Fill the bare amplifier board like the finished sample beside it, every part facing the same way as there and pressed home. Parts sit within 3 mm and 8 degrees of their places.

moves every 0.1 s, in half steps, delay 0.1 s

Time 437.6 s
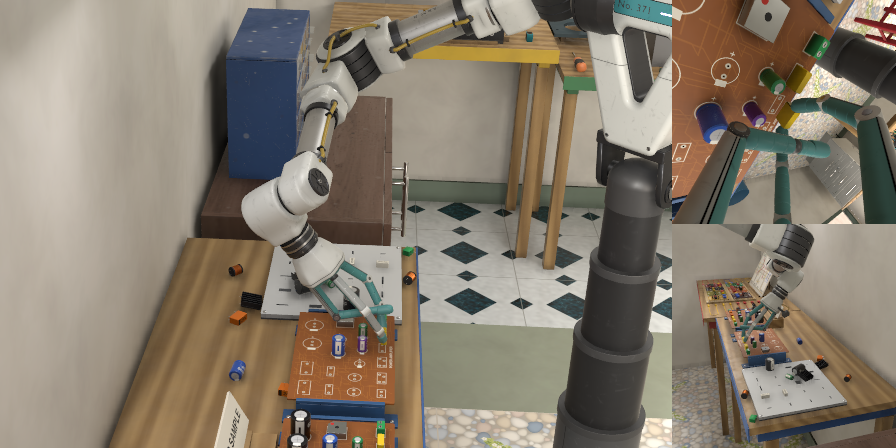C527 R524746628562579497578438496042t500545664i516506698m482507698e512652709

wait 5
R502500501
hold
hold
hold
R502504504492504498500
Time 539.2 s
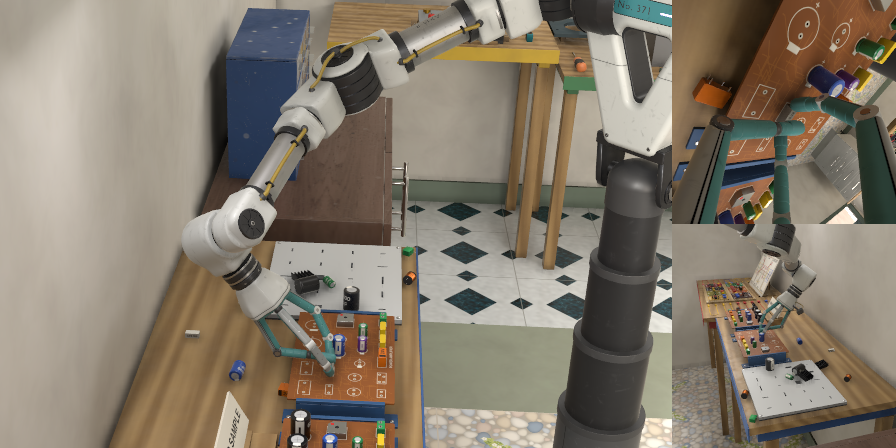C527 R503751610562578496578438497026t500520686i518505699m482505698e511649675

hold
Rt500503498
Rt500503498i501502500m500502500
Rt500503498
Rt500503498i501501500m500502500
Rt500503498i502501500m499501499
Rt500503498
Rt500503498i501500500m498500500
Rt500503498i500501500m497502501
Ri499502500m498503501
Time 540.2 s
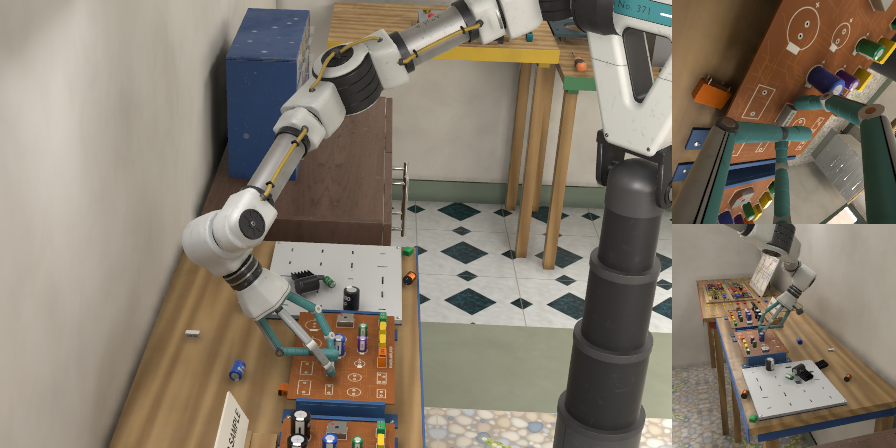C527 R503751610562578496578438497035t500528681i521507699m480508698e511649675

Rm498504501
Ri499502501m498504501
Ri500502501
R502484504
R502464508
R500446521506514501500
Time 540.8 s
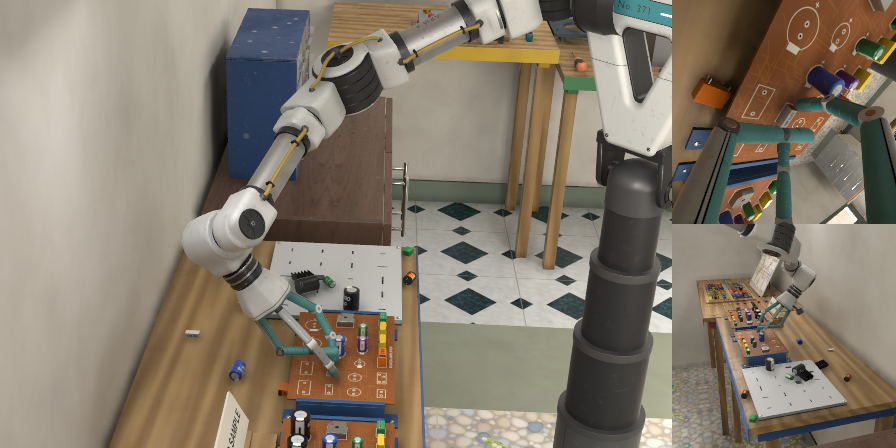C527 R503750610562578496578438497039t500529680i520511700m477513699e511649675

R500440532518538501500e474460577
R499444550529564498500e473454600
R497450563538582494500
R495460573543594490500
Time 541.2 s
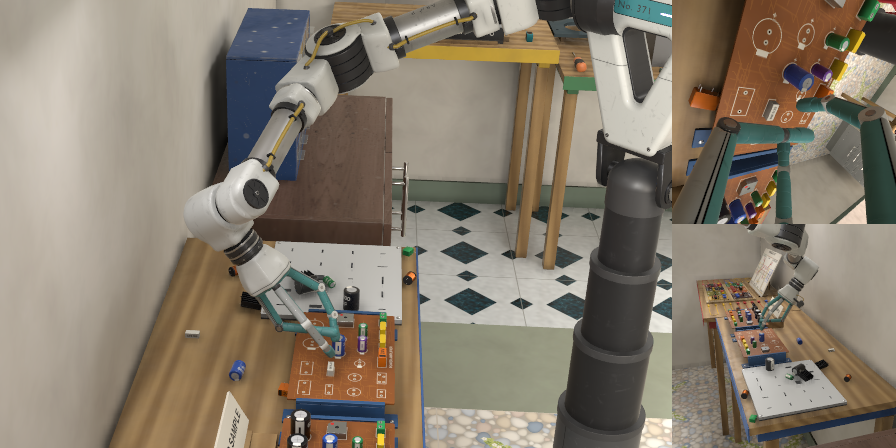C527 R502742614560579491576439478039t500529680i519511700m477513699e507642688

R495466578545600486500
R495472582544600483500
R496476585542600478500e514458614
R494482588540600474500
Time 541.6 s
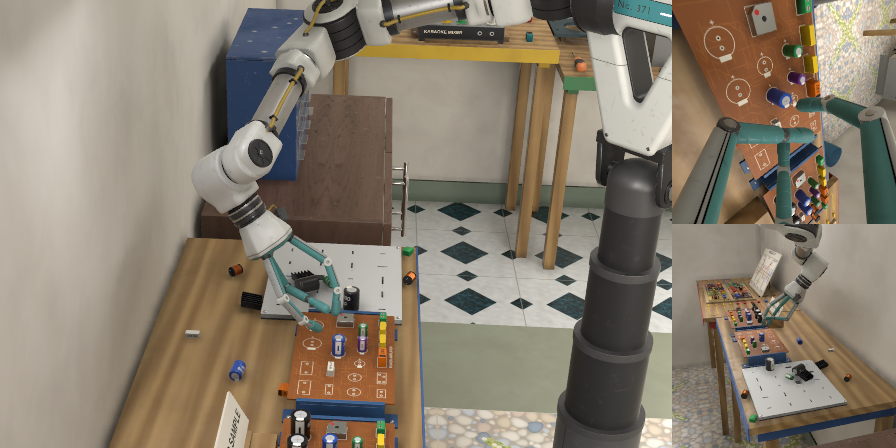C527 R500736626557579478545448427039t500529680i519511700m477513699e506635710

R494484588537600471500
R493488590538598466500
R494492591538596462500
R493496590535596458500
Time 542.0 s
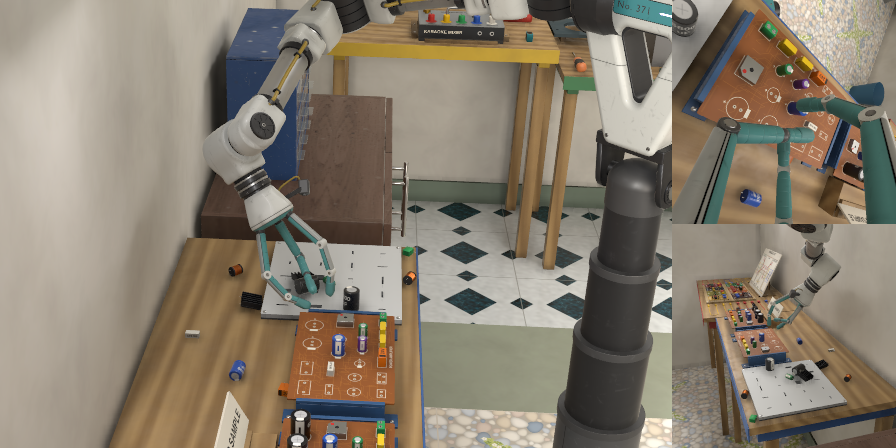C527 R498733640552577463487465407039t500529680i519511700m477513699e510629728

R492498592533594454500
R492500592532592452500
R492502592530590448500
R493506590530590443500
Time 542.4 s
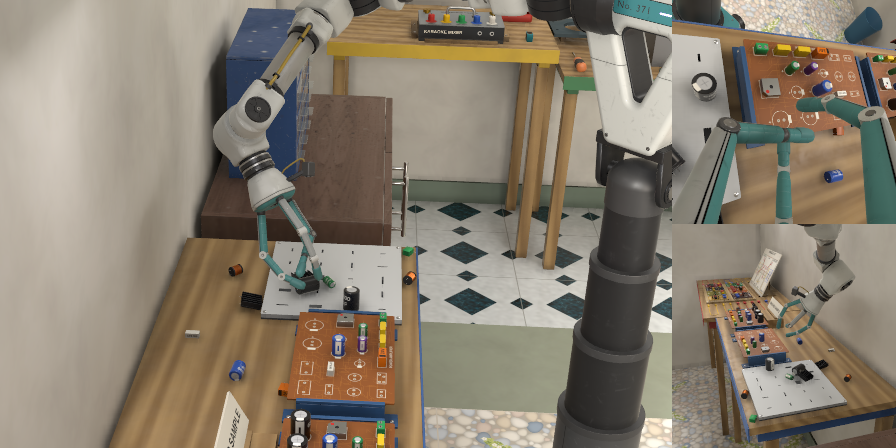C527 R496733655547573450433493426039t500529680i520511700m477513699e516624742

R493508590527588440500
R494510588525586436500
R494514588524584433500e512498516
R494514579521574438500e502504504
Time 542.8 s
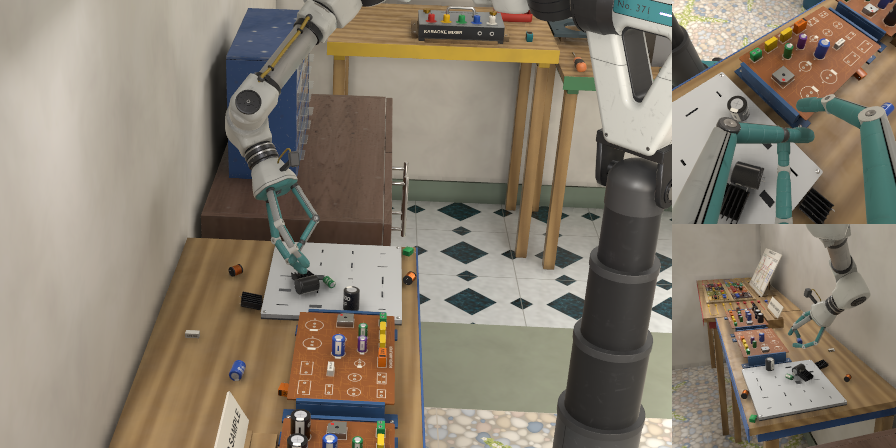C527 R494734670542566438409531472039t500529680i520511700m477513699e521622749

R494510559515556449500
R496510544511542460500
R500510537508536465500e500522496
R501510535508534465500e508528502
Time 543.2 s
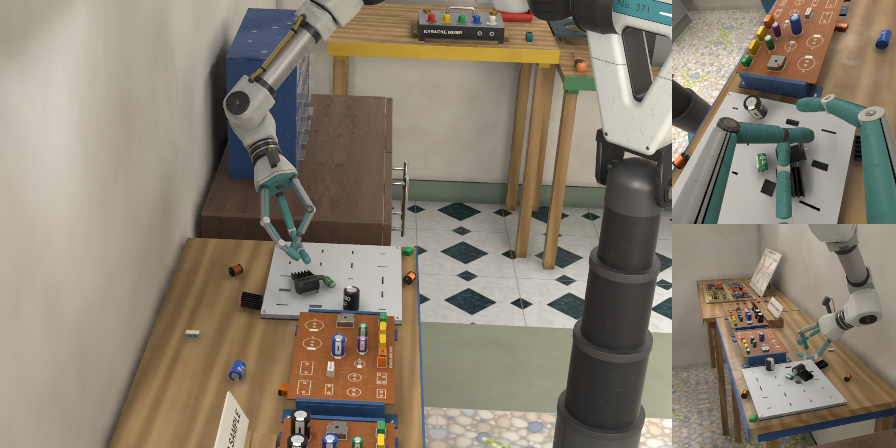C527 R493736681538560429421561509039t500529680i520511700m477513699e522622751

R501510535508532465500e514538508
R499510534508532465500e511542504
R500512532506532465500e512544502
R500512532507532463500e516550504
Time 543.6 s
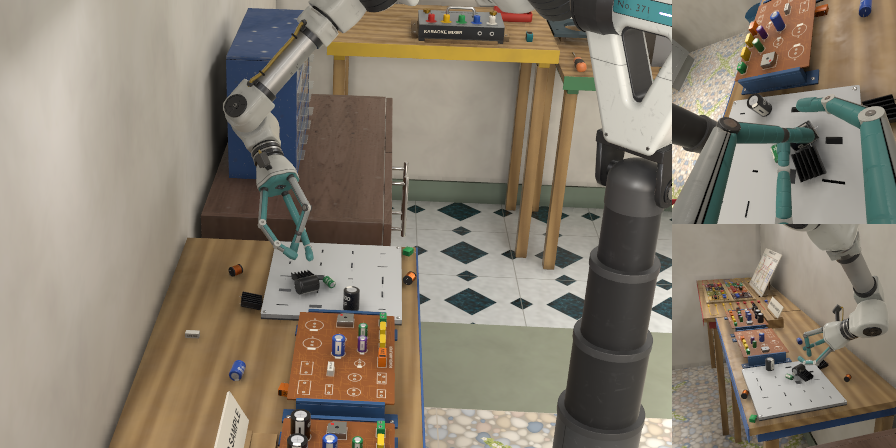C527 R492738686535556425439574526039t500529680i520511700m477513699e524626752

R501518535507534460500e516554500
R501524539509538452500e518566496
R501530539508536454500e518572489
R500540532505526466500e515582481
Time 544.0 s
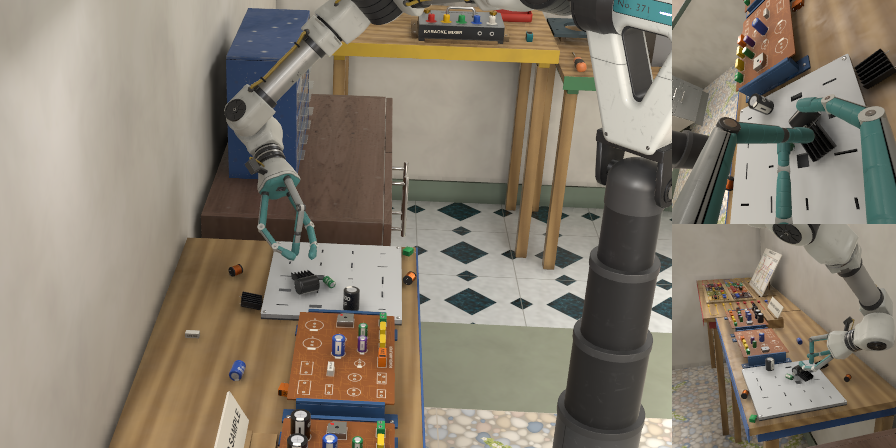C527 R491741692533551420465585540039t500529680i520511700m477513699e527633753

R502536524501514482500e513572477
R502524513e509552480
R504508505501502498500
hold
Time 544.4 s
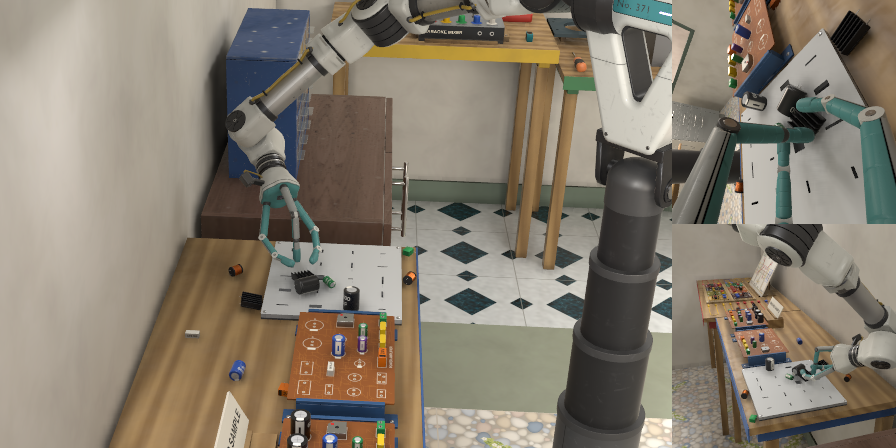C527 R490747696531547417483588544039t500529680i520511700m477513699e529643751

hold
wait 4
R504496498
hold
hold
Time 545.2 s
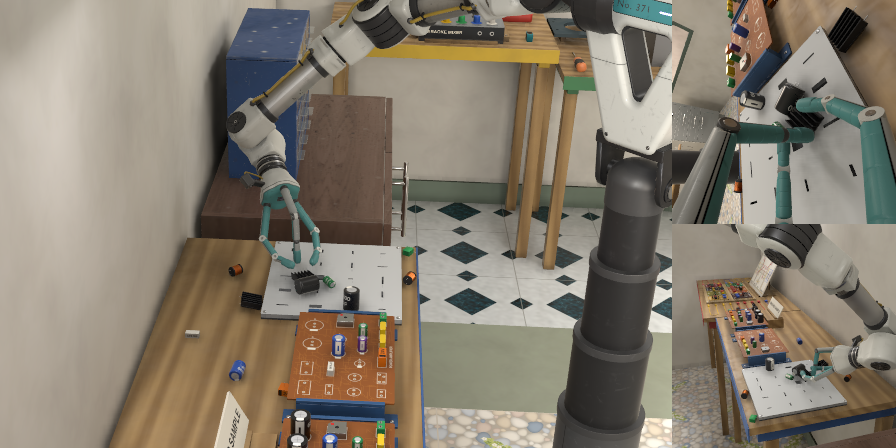C527 R490748696531548418483588545039t500529680i520511700m477513699e530644751

hold
Ri509506500m494504500
hold
hold
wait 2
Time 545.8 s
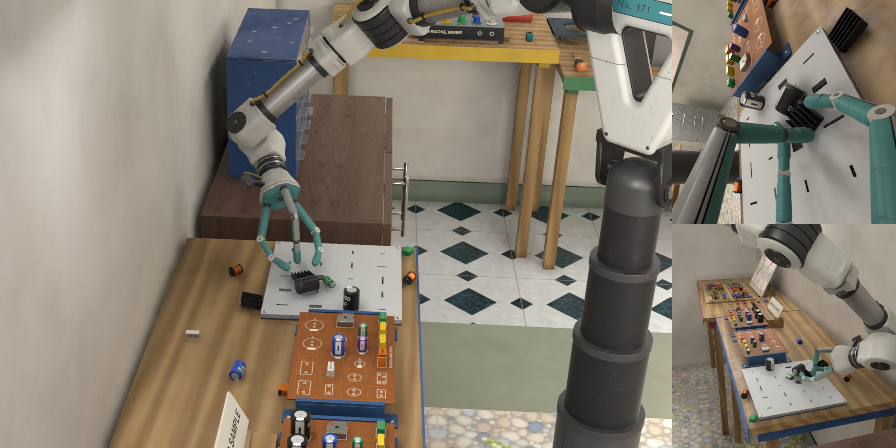C527 R490748696531548418483588545051t500529680i528517700m471517699e530644751

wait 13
R500506500500498500500
R500518500
R501524498
R504524500502498501500e505546475
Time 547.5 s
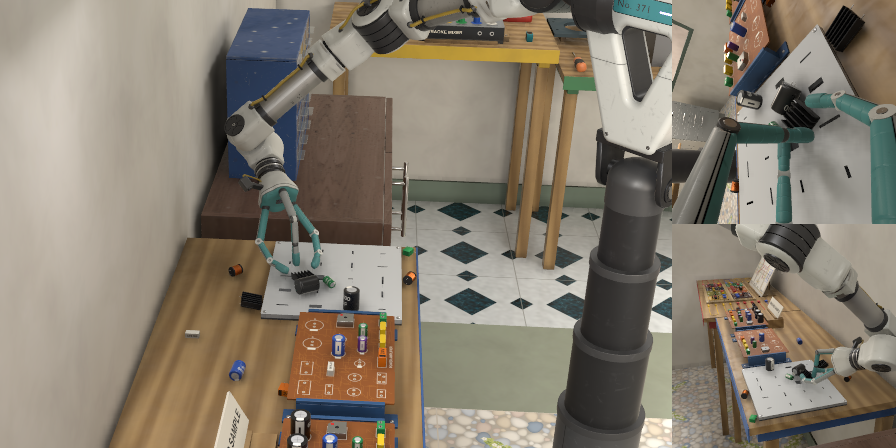C527 R490750696532547418483588544051t500529680i528517700m471517699e529646750

R505516498e508540482
R504508500
hold
hold
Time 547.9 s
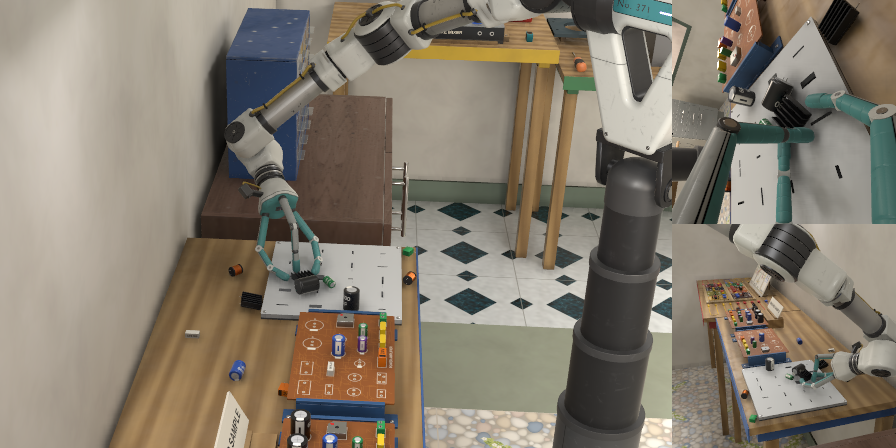C527 R490754697532548418483588545051t500529680i528517700m471517699e530651748

hold
R505496498
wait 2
Ri488492501m512493501
Ri486491500m514492501
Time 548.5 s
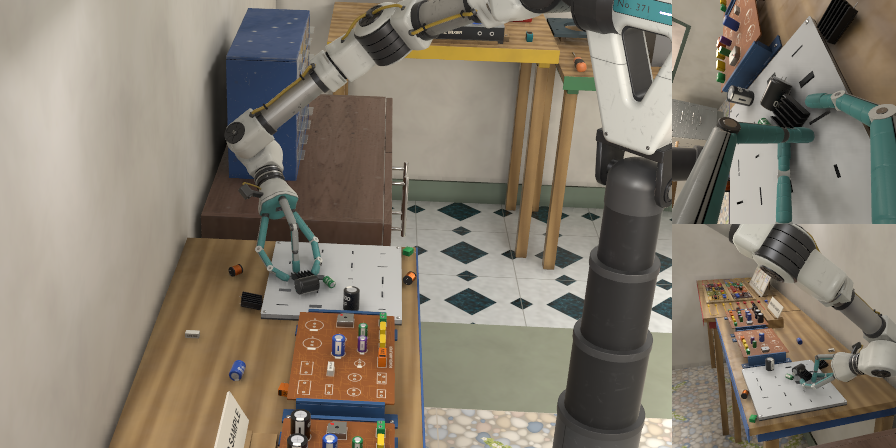C527 R490754697532548418483588545051t500529680i528517700m471517699e531651748

Ri485491499m514492500
Ri482491497m517491498
Ri481493496m519492496
Ri482496496m519495496
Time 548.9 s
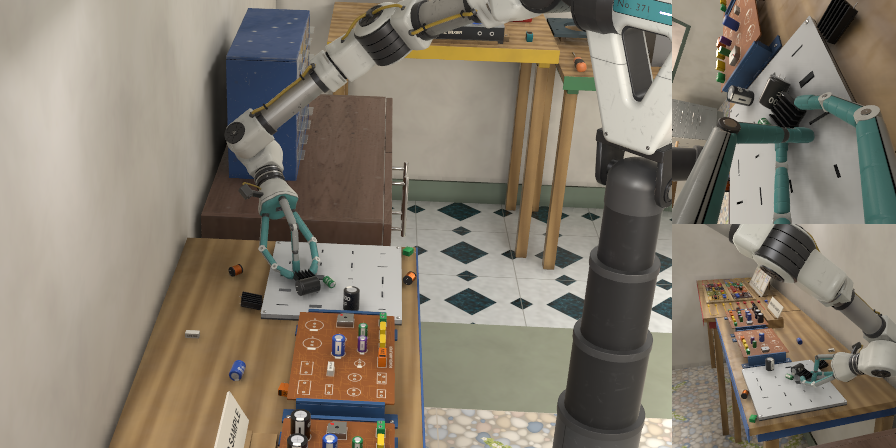C527 R490754697532548418483588545037t500529680i521507702m478508702e531651748

Ri483499496m519498496
hold
hold
R503474495
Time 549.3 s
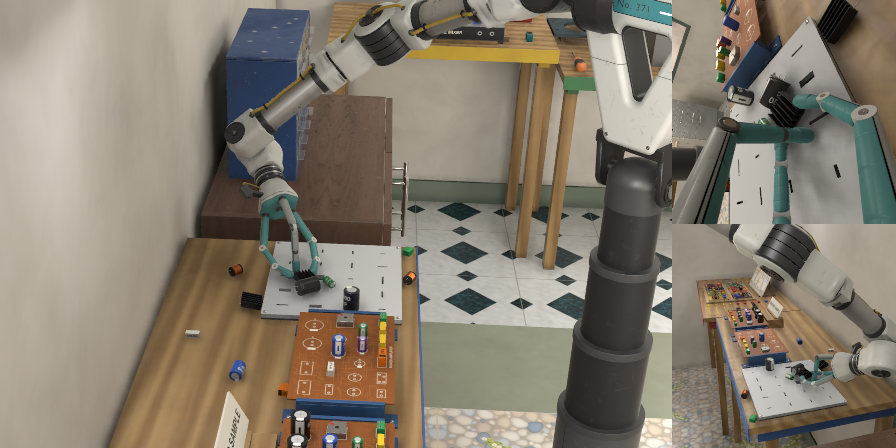C527 R490754697532548418483588545037t500529680i521506702m478508703e531651748

R504452489498498503500e509472526
R504436477497484521500e511456541
R506434462492468542500
R503438446488450562500
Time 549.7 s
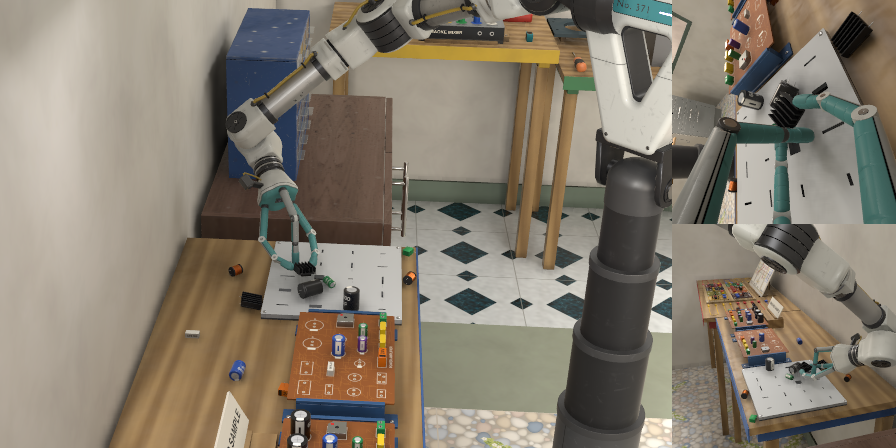C527 R490747694533549419475587543037t500529680i521506702m478509703e532646752

R502444435485438574500
R502452428483430578500
R502458423481426579500
R502464419478424575500
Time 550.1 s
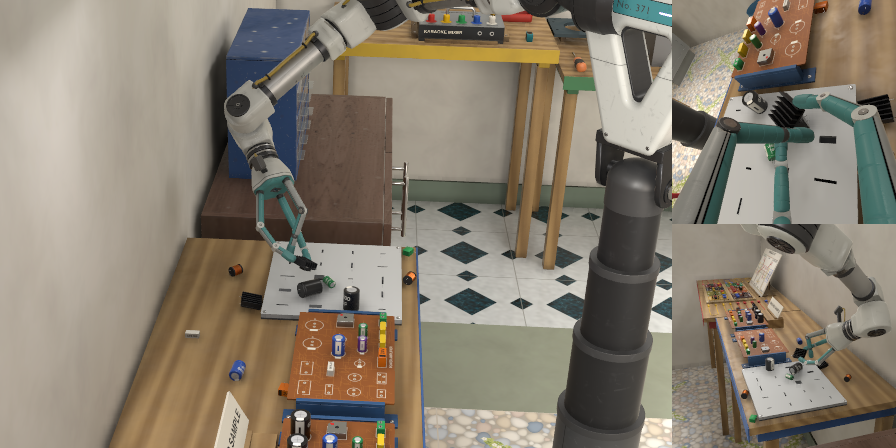C527 R490739684538558428430569518037t500529680i521506702m478509703e530636756

R502468416476422571500
R503474414476418567500
R503476414474416566500
R502480411472414562500
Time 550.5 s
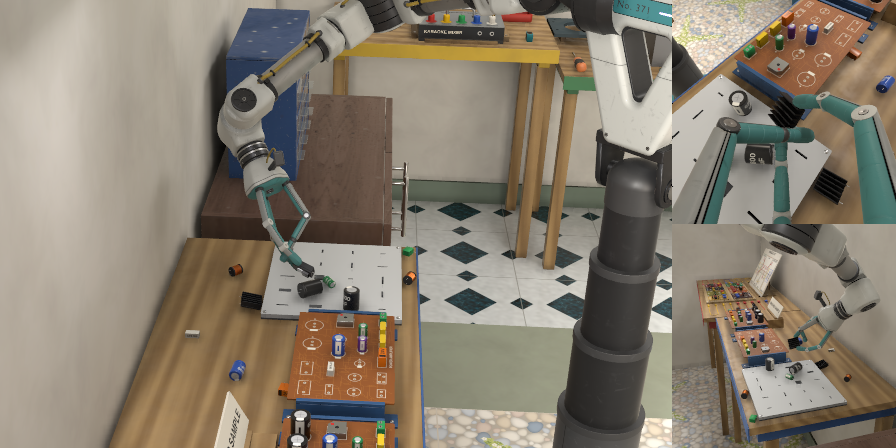C527 R490735671543566439410533472037t500529680i521506702m478509703e529637754

R502482411472414558500
R503486410469412554500
R503488410469410551500
R501490409466408548500e472556408
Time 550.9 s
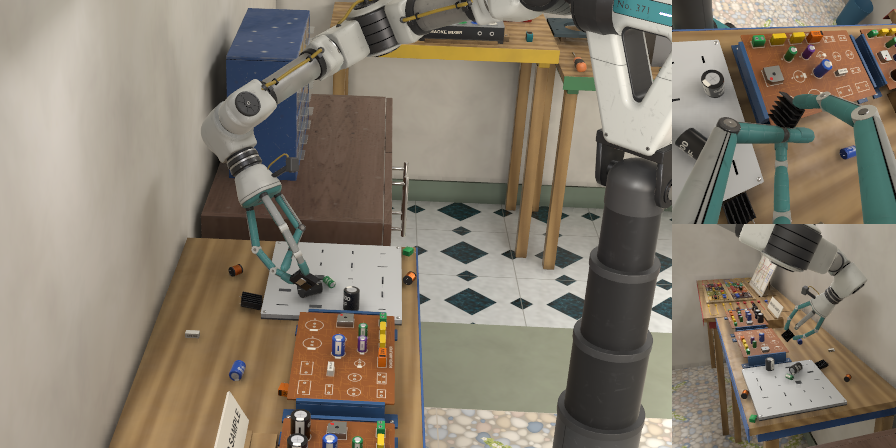C527 R491733656549572451432495427037t500529680i521506702m478509703e526647745

R501490409466406543500
R503494410464406539500e464538390
R502496411464404535500e467530385
R503498414462404531500e470526379
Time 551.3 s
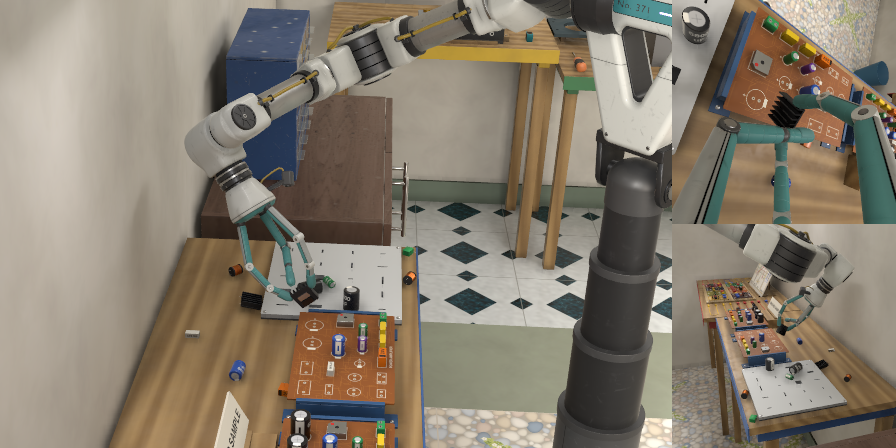C527 R491732642554576464485467407037t500529680i521506702m478509703e521656729

R503500414459402527500e474522371
R503504414457402524500e477516365
R503506417457400519500
R504510420454400516500
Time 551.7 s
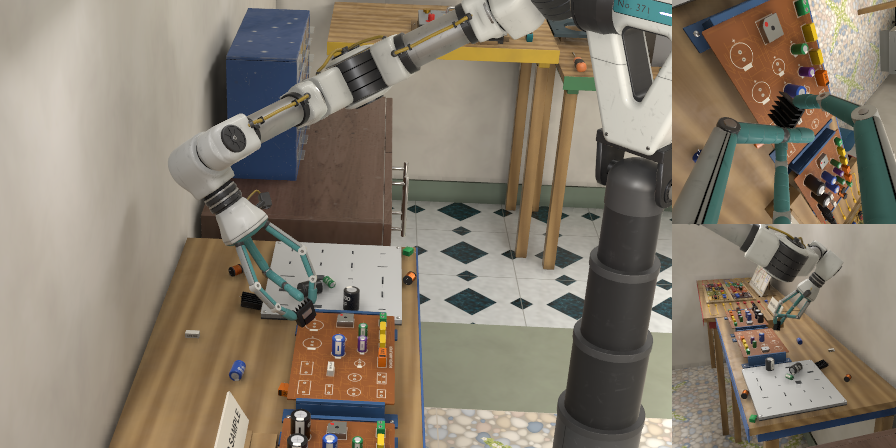C527 R491733628559578478542447426037t500529680i521506702m478509703e517660708

R504512424455402511500
R502516435457410508500
R503518446463422504500
R504526461473446503500
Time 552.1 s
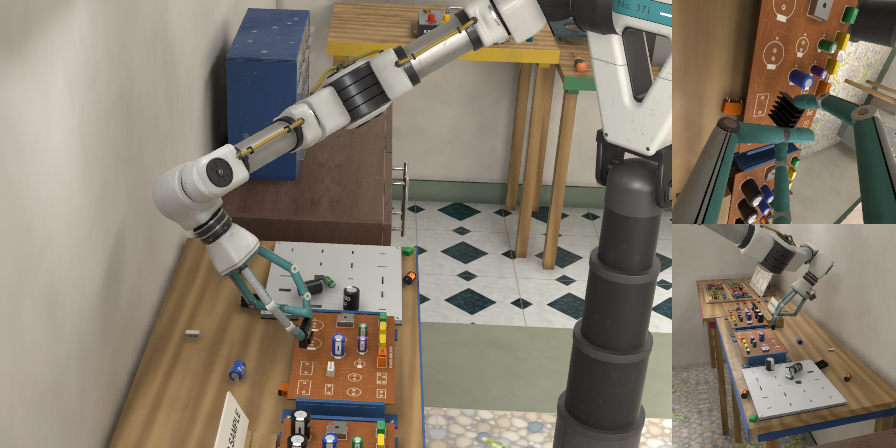C527 R491736616563577492574437475037t500529680i521506702m478509703e515659683

R505530471483468502500
R504522484
hold
hold
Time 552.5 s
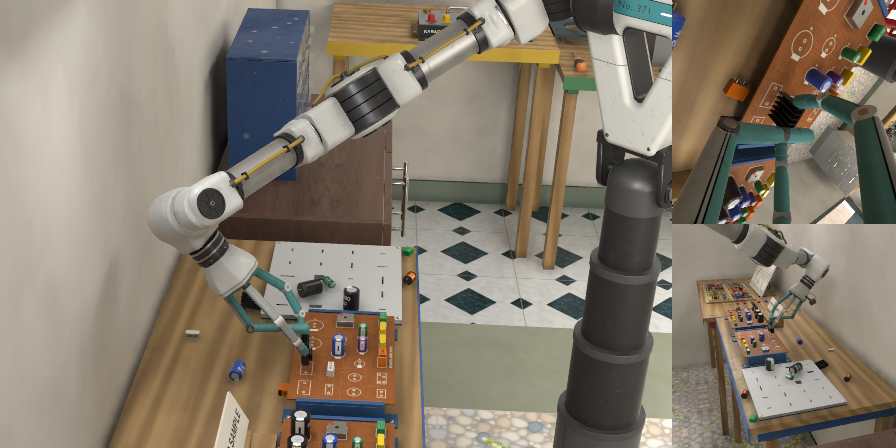C527 R491741612564577496577436496037t500529680i521506702m478509703e517656666

R506498501
hold
hold
R507504504502506504500
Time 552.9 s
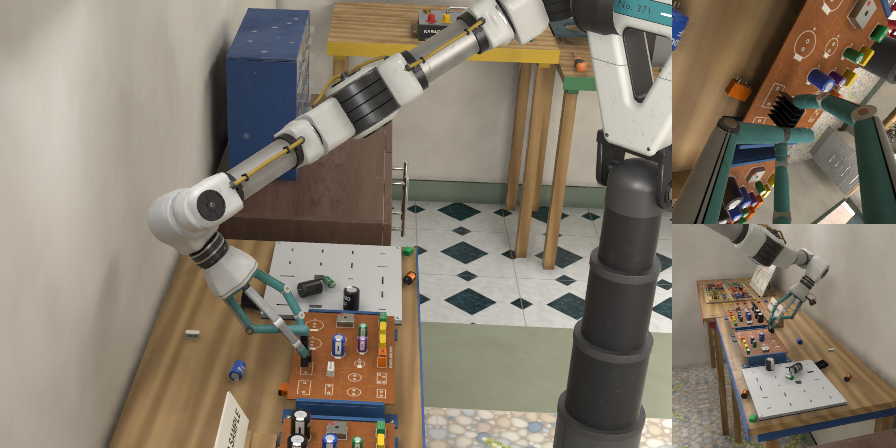C527 R491741611564577496577436496037t500529680i521506702m478509703e517656666

R509508508504510505500
R510510510504510505500
R506508506
R505504498
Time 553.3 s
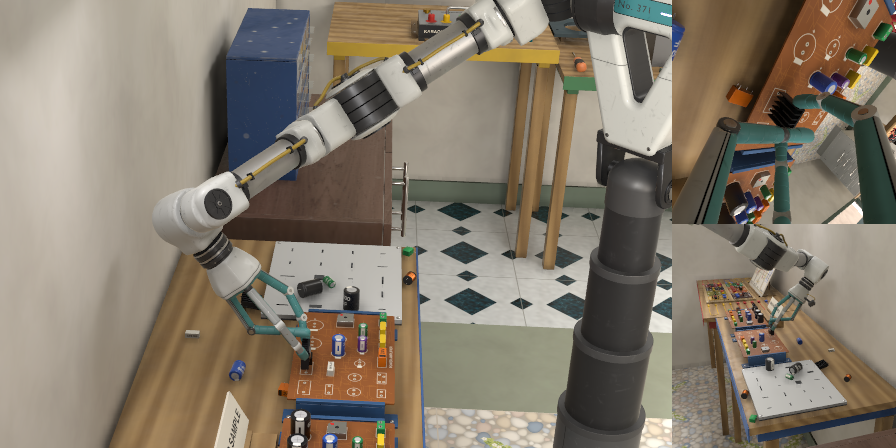C527 R491743613562579495578438491037t500529680i521506702m478509703e517659670

R504500493
R505500491
R505500491500500500500
hold
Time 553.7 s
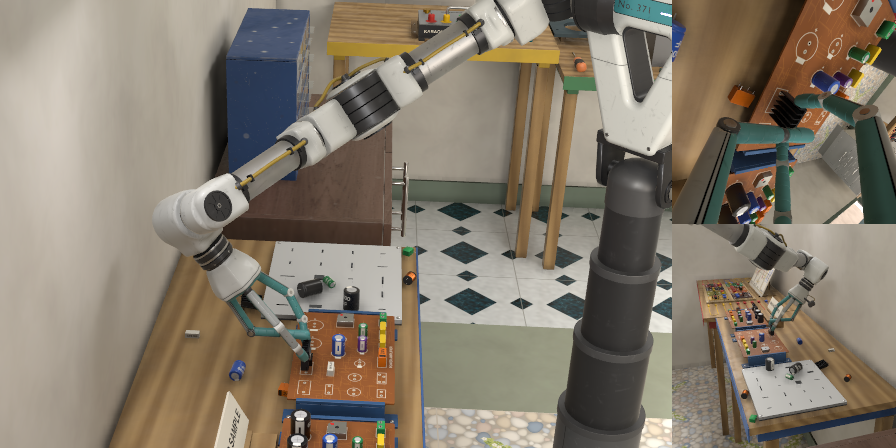C527 R491744612562579495578438491038t500529680i522507702m480509703e517659669

hold
R506500501
R505500507
R505502507
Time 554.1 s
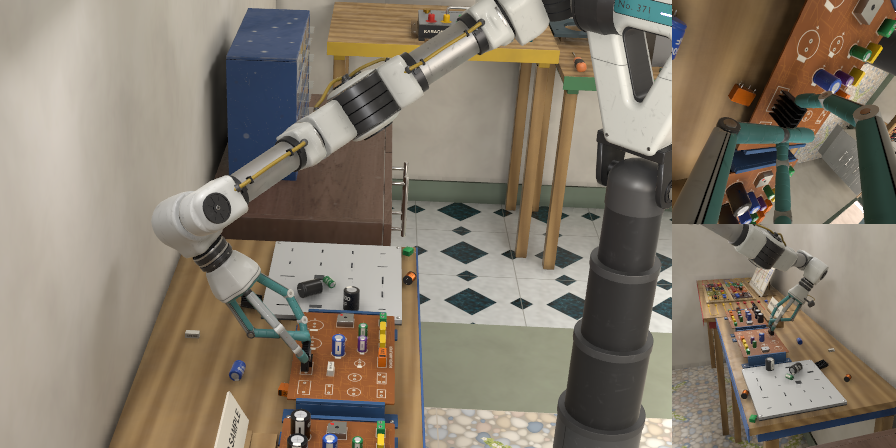C527 R491744611562578495578438490038t500529680i522508702m480509703e518658668

hold
hold
Rt500488508
Rt500478513
Rt500479512
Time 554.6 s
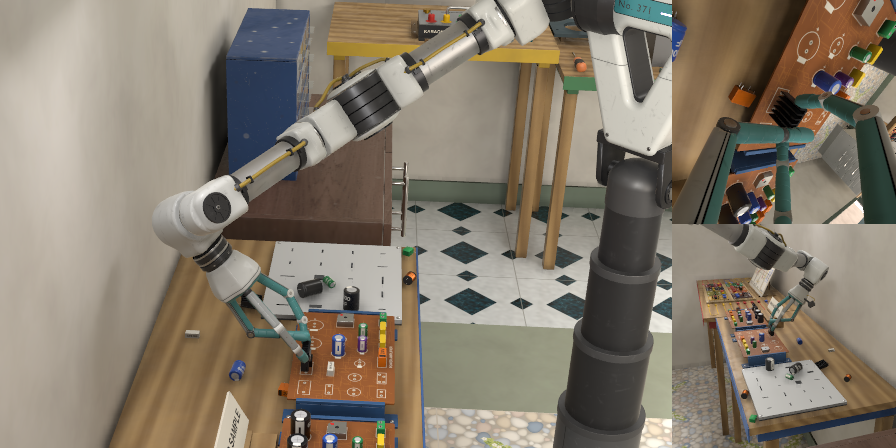C527 R491744612562578495578438491036t500527682i522508702m479510703e518658668

Rt500488507
Rt500483509
R507504504t500479510
Rt500475510i482499496
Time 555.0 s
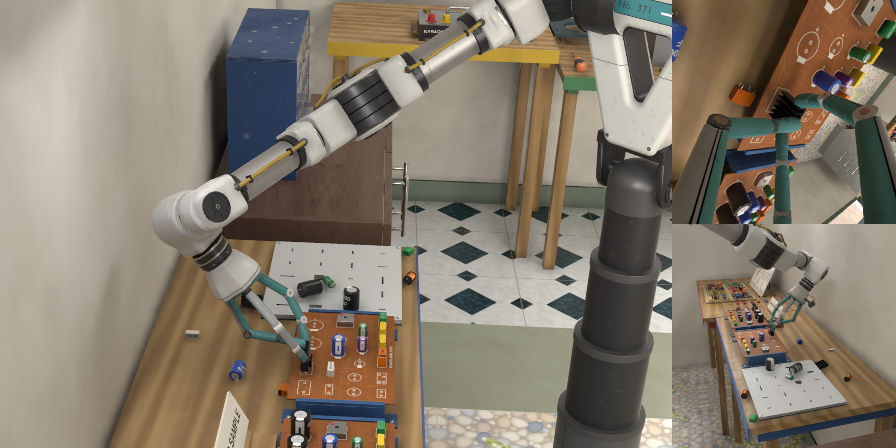C527 R491744612562578495578438491027t500514690i522507702m479509703e517658668

hold
hold
R507512504t500491506
R507516504t500487508
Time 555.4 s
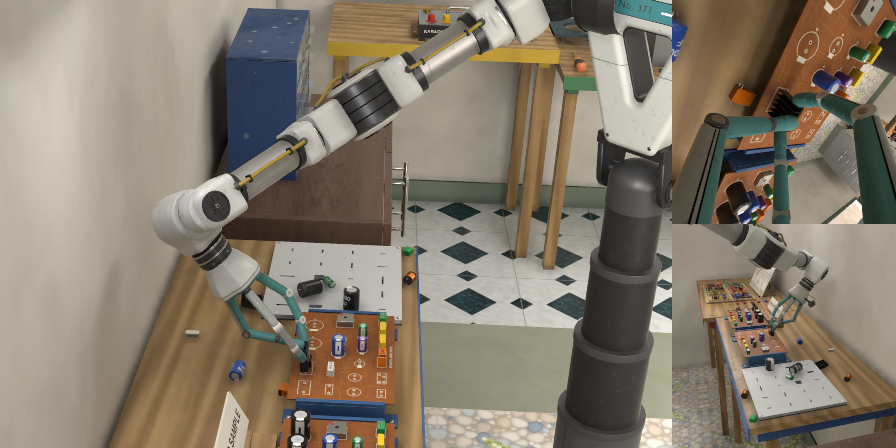C527 R491744612562578494578438491024t500511691i522505702m479507703e517658668

R509520505t500484508
R509520505t500478510i482499496m518496495
R510518503t500475510
Rm517497495
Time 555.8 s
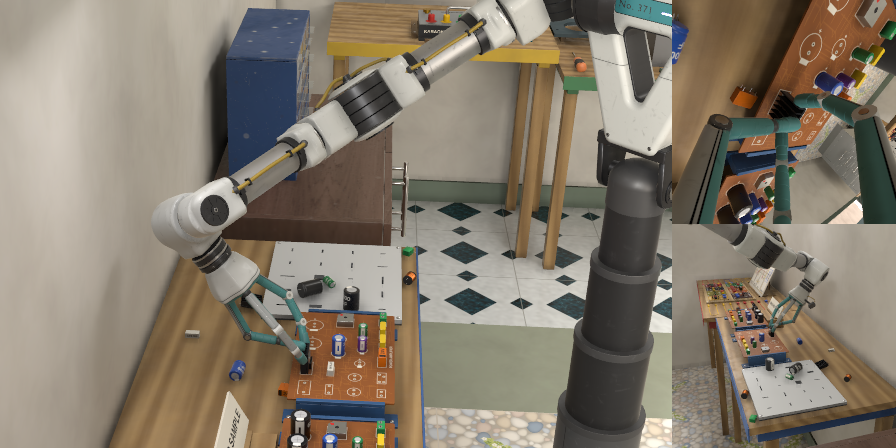C527 R491745612562578494578438491027t500514690i522507702m479509703e518658666

hold
hold
Rt500512492
Rt500522485
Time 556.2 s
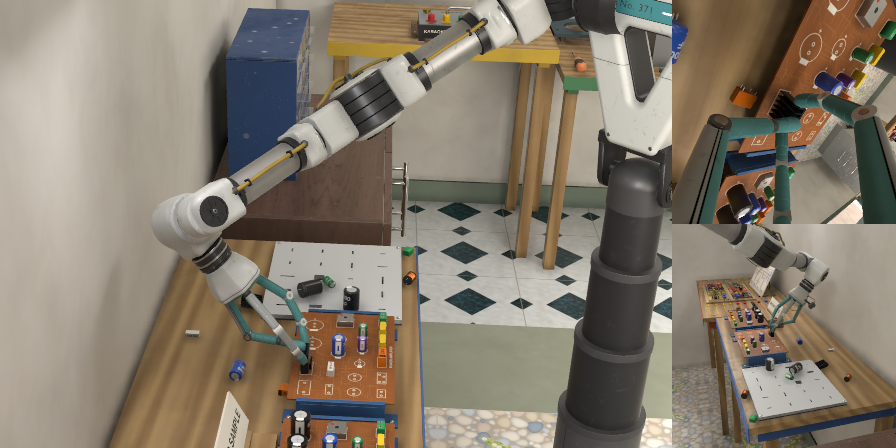C527 R491745612562578494578438491027t500514690i522507702m479509703e518657665

Rt500520486
Rt500511492i483496496m518493495
hold
hold
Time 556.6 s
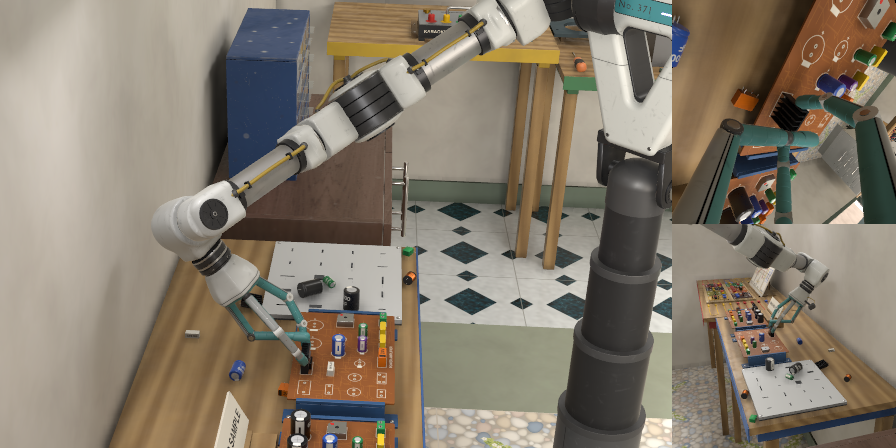C527 R491746612562578494578438491042t500535676i521509702m479511702e518658665

hold
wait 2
R511498501
R515490502
R514490503
